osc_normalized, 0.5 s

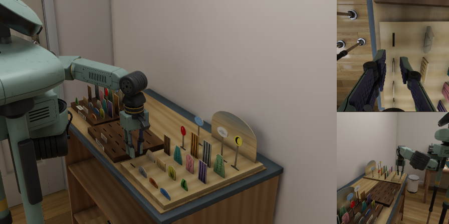R 518 -38 103, 0 1 -100, 98 -17 0, 24. Base. Camera -196 -957 784, 62 66 -42, 73 -68 1

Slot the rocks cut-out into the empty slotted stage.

[-0.027, -0.241, -0.119, 0.002, 0.001, 0.006, 0.60, 0.000, 0.000, 0.000]
